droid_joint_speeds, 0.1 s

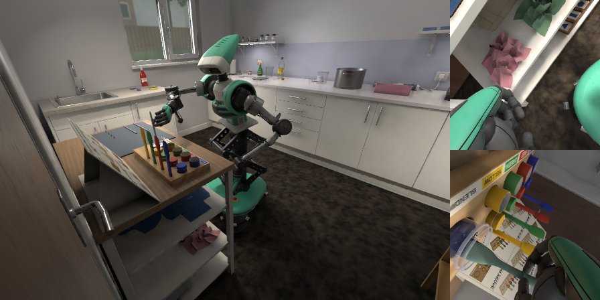R joints 99 13 -88 100 15 -44 -6, 584 194 1003, 96 11 -24, -12 99 -1, 2, tips 18 34 106, 19 56 108, 7 45 63, -10 43 56, -22 42 51. L joints -42 28 9 118 25 -52 7, 173 334 515, -43 0 -90, -90 0 43, 12, tips 17 -28 107, 18 -67 108, 6 -43 74, -10 -40 66, -22 -39 59. Torso joints 167. Base. Camera 669 1226 1347, -38 -80 -46, -90 44 -3

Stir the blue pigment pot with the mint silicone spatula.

[0.04, -0.05, -0.07, 0.17, -0.10, -0.20, 0.18, 1.00, 0.000, 0.000, 0.000, 0.000, 0.000, 0.000, 0.000, 0.000, 0.000, 0.000, 0.000, 0.000, 0.000, 0.000, 0.000, 0.00, -0.01, -0.01, -0.01, -0.02, 0.00, 0.00, 0.87, 0.000, 0.000, 0.000, 0.000, 0.000, 0.000, 0.000, 0.000, 0.000, 0.000, 0.000, 0.000, 0.000, 0.000, 0.000, 0.004, 0.000, 0.000, 0.00]
